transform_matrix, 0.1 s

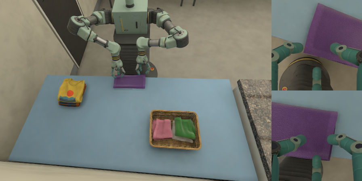R 472 -87 868, 35 0 -94, -32 -94 -12, 45, tips 0 -30 146, 26 15 147, -26 15 147. L 427 106 863, 42 1 -91, 69 -65 32, 56, tips 0 36 146, 31 -18 146, -32 -18 146. Base. Camera 1155 175 1835, -49 -10 -87, -7 99 -7
right matrix: 0.881 -0.319 0.348 0.472 -0.342 -0.940 0.005 -0.087 0.326 -0.123 -0.937 0.868; gripper: 0.045; thumb: 0.000 -0.030 0.146; index: 0.026 0.015 0.147; middle: -0.026 0.015 0.147
left matrix: 0.584 0.694 0.422 0.427 0.763 -0.646 0.007 0.106 0.277 0.318 -0.907 0.863; gripper: 0.056; thumb: 0.000 0.036 0.146; index: 0.031 -0.018 0.146; middle: -0.032 -0.018 0.146
base: 0.000 0.000 0.000

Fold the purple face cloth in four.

right matrix: 0.911 -0.265 0.316 0.489 -0.282 -0.959 0.008 -0.080 0.301 -0.096 -0.949 0.872; index: 0.026 0.016 0.147
left matrix: 0.445 0.785 0.430 0.427 0.867 -0.498 0.012 0.108 0.224 0.368 -0.903 0.865; gripper: 0.057; index: 0.032 -0.018 0.146; middle: -0.031 -0.018 0.146
